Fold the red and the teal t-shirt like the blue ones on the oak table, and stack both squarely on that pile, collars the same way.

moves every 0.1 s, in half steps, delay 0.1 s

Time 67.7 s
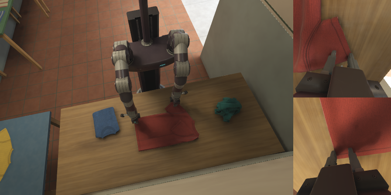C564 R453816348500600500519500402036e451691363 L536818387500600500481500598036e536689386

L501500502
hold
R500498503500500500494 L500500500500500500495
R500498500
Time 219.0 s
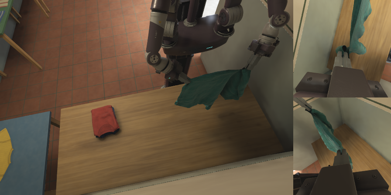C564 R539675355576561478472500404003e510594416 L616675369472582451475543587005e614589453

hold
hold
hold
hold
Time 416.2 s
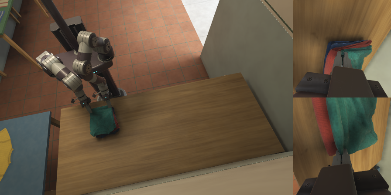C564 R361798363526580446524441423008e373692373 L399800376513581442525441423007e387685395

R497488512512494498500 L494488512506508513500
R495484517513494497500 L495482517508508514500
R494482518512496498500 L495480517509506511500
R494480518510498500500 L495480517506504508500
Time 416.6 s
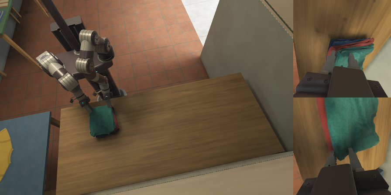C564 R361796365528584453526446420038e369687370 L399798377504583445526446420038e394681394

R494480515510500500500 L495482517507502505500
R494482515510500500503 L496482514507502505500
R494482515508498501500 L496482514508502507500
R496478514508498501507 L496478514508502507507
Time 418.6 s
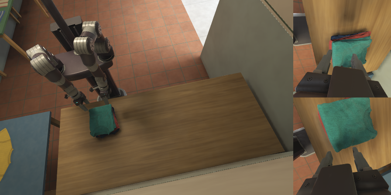C564 R362775365521595476507474404061e353652375 L402775378497595468505468405057e404651403

R509484485512532498500 L520476489507530487500
R510482487512532498504 L521476491507530487505
R512478486510532500500 L521474491508530488500
R510478487511532501503 L519472492510530490500
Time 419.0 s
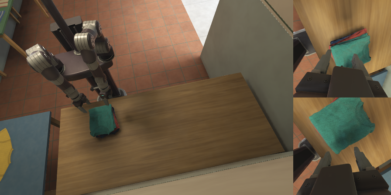C564 R364772361517597480483483403069e352647377 L406770375499596473480473406062e406646405

R508476488511534501500 L521472494510532490500
R507472487510532500504 L521472494510530490505
R508470488510532500500 L520470497508530491500
R507470489510534500504 L520468497509532493500
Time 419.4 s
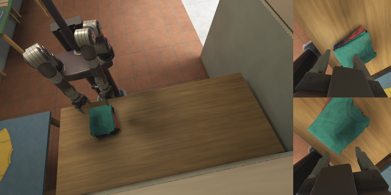C564 R366767358512598485459491409076e349643379 L411764373501598480456483412067e408642408

R507468489508534501500e492490506 L520468499511532494500e512476498
R505466491510532502503e487484513 L520466499509532495505
R505464493510532502500e487484516 L520466502509532495500
R505462496507534502504e487482516 L518464503509532495500
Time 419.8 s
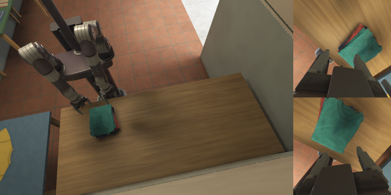C564 R367760355508599490437497423083e347638382 L415757372502599486435491425072e410636409

R503458495507534502500e488482514 L517462505509532498500
R502458496508532504504e487484513 L517464505509532498505
R502456496508532504500e487484513 L515462506509532498500
R502456499508534504503 L516460507510532500500
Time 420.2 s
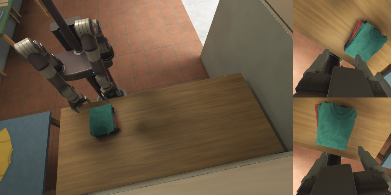C564 R368752354505600493421500439091e344634386 L419750372501600492420496440078e412632413

R500454500508534504500 L515460509508532501500
R500454500507530505500 L513464510508530501500
R500472503504518502500 L506476508506518501500
L501492504502504499503
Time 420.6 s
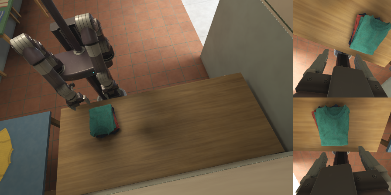C564 R368741353500600499407500464094e341630389 L423741374500600499406500465077e413629417

L498498501500500500500
R497500500500500500500
R498498501
hold
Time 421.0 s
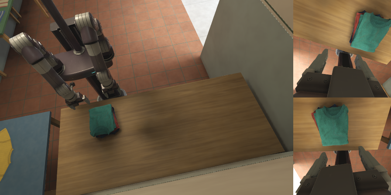C564 R368740353500600500406500467094e341630389 L423740374500600500406500467080e413629418

hold
hold
hold
L490522478500500497493
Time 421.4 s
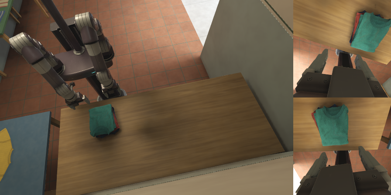C564 R368740353500600500406500467094e340630389 L423740374500600500406500467080e413629418

L482546455502500496487
L477554446502500496500
L477552446499502496494
L479552448499502496500
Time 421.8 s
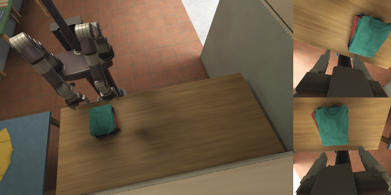C564 R369740353500600500406500466094e341630389 L420750364502600501406503467061e412635407

L477552449499500496494
L477552449499500496500
L479552448500502497494
L480552447500502497500
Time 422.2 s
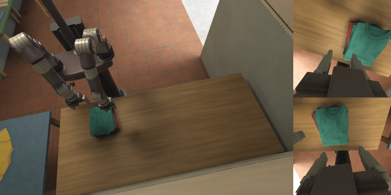C564 R368740353500600500406500466094e340630389 L415762353506600502406506468049e409646394

L479552448499500496500
L482548461499500496500
L486542473500502497495
L487540477
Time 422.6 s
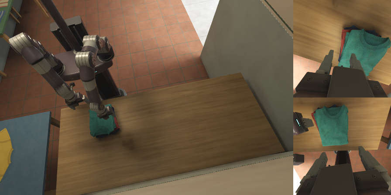C564 R368740353500600500406500466094e340630389 L411773343509600503406509468044e406658384

L488540479499500498500
L488540479
L487540477499502498495
L487540477499502496500
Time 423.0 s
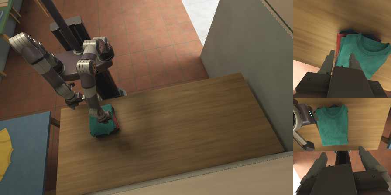C564 R368740353500600500406500466094e340630389 L409781338510599504406510469044e404668379

L489538480
L494522489
hold
hold
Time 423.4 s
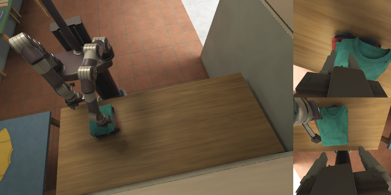C564 R368740353500600500406500466094e340630389 L406789334512599504406512469039e402677376

L500498503
L500500503
L500512503
L501526504
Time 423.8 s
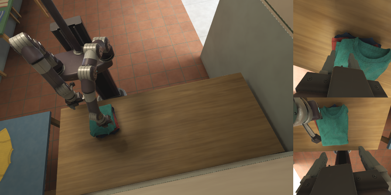C564 R368740353500600500406500466094e340630389 L406789334511599503406512469039e402677376

L501532504
L501532504
L501528504
L500524503
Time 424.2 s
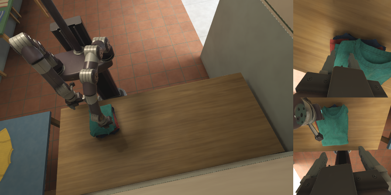C564 R368740353500600500406500466094e340630389 L407796335511599504406512469039e402682374

L500522503
L500520503
L500512503
hold
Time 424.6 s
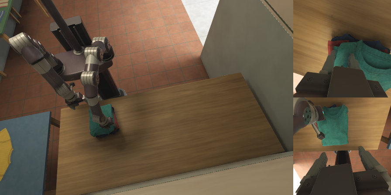C564 R368740353500600500406500466094e340630389 L407802335511599503406512469039e402687374

hold
hold
L498498501500500500495
L494498499500500500490
hold
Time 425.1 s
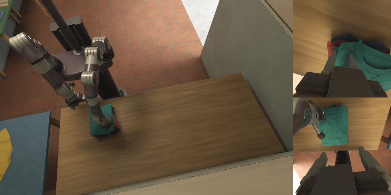C564 R368740353500600500406500466094e340630389 L406802335511599503406512469029e402687374

L496498501500500500492
L494498499
L494498499500500500494
L494498499
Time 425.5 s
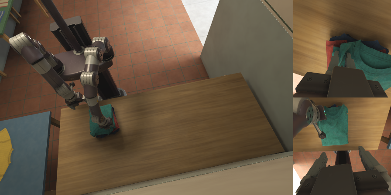C564 R368740353500600500406500466094e340630389 L405802334511599504406512469015e401688373

L494498499500500500494
L494498499
L494498499500500500497
L496498501
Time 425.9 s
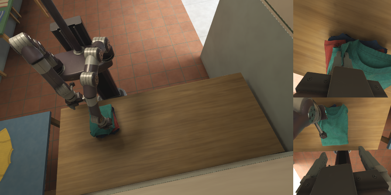C564 R368740353500600500406500466094e340630389 L404802334511599504406512469005e400688373

L496498501
hold
L498498501
hold
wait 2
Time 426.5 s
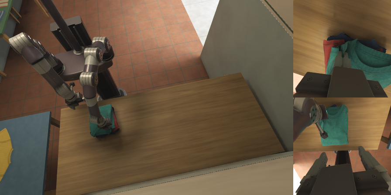C564 R368740353500600500406500466094e340630389 L403801334511599504406512469005e400688373

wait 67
L505496503
L509496505
L511494507
L511494507
L509492505
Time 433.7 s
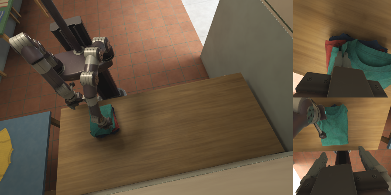C564 R368740353500600500406500466094e340630389 L405801334511599504406512469005e401687373

L508488504
L508486504
L507488505
L507488505
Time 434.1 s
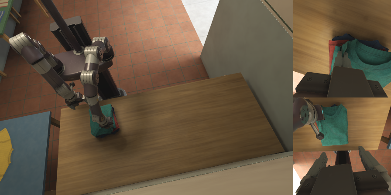C564 R368740353500600500406500466094e340630389 L407799335511599504406512469005e402685374

L507488505
L505494503
L507500505
L507502505
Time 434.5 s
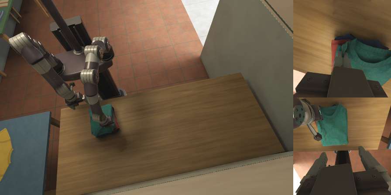C564 R368740353500600500406500466094e340630389 L408797335511599504406512469005e403683374

L507502505
L505502503
hold
hold
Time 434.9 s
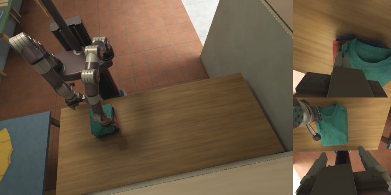C564 R368740353500600500406500466094e340630389 L410798336511599504406512469005e404684374

hold
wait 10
L501498502500500500531
L509498505
L520500509
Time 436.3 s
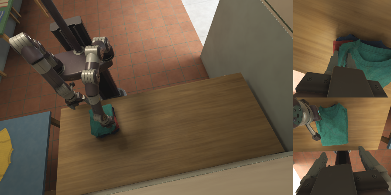C564 R368740353500600500406500466094e340630389 L410798336511599504406512469036e404684374

L523500510
L520498509
L520496509
L519496508
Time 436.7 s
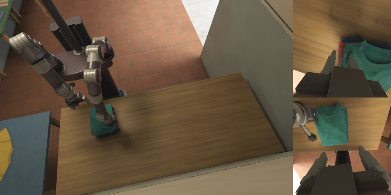C564 R368740353500600500406500466094e340630389 L415798337511599504406512469036e407683375

L517496509
L520498509
L520498509
L517496509499500498503
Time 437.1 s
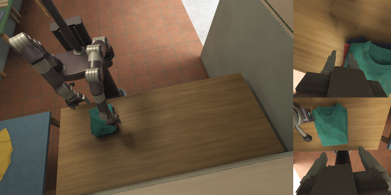C564 R368740353500600500406500466094e340630389 L419798339511599504406512469036e410682375

L519482511
L517468512500500500503
L517464515
L515462516500500500507
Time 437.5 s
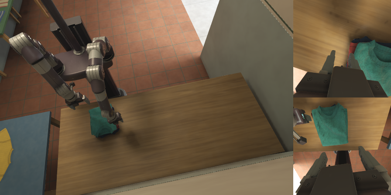C564 R368740353500600500406500466094e340630389 L424793341511599503405512470040e413678376

L510450522498498501500
L505438532498498504508
L503432536499498506500
L502430537499498506508
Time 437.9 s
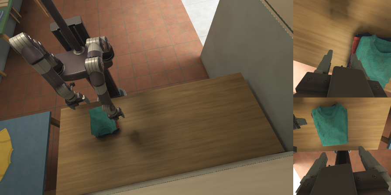C564 R368740353500600500406500466094e340630389 L426784345510600502406510469055e415667381

L502432537
L502432537501500504507
L503432536499498506500
L502430537499498506510
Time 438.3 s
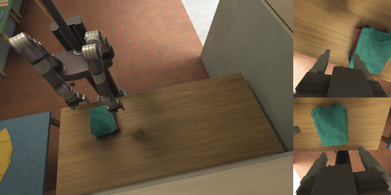C564 R368740353500600500406500466094e340630389 L426769353506600501406506468070e416652390

L500426541499500506500
L499422544499500506510
L498420545499500506500
L498426542501500504500
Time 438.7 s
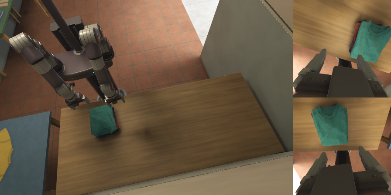C564 R369740353500600500406500466094e340630389 L427750362502600499406501467090e416639403

L498454527
L498484510501500502500
hold
hold
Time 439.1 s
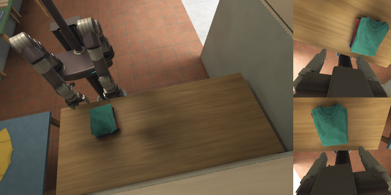C564 R368740354500600500406500466094e341630389 L427742367500600499406500467090e415632412

L498498501
hold
hold
hold
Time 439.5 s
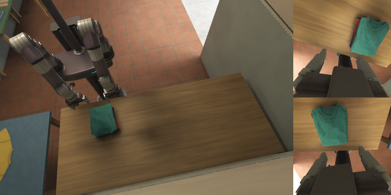C564 R369740353500600500406500466094e340630389 L427743367500600500406500467090e415632412

hold
hold
L498498501
hold
hold
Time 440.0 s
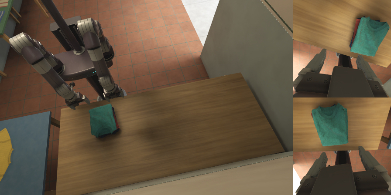C564 R369740353500600500406500466094e340630389 L427743367500600500406500467090e415632412

hold
hold
hold
hold
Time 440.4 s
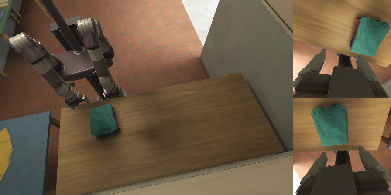C564 R368740353500600500406500466094e340630389 L427743367500600500406500467090e415632412

done
